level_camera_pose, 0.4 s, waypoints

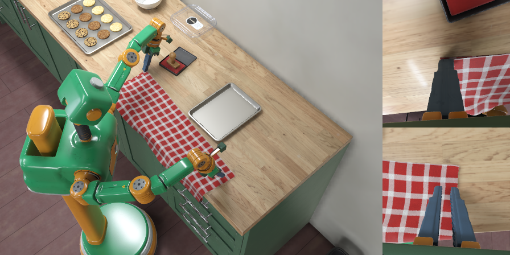R 76 1472 783, 37 90 24, 54 1 -84, 12. L -241 1513 1340, -31 93 -22, 57 0 -82, 0. Camera 2439, -2 83 56, 100 2 0
R519868446537590524554501416012 L440878585469593478557500418000

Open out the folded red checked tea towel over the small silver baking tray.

R522872451542586529554502416042 L440879585469593478557500418000
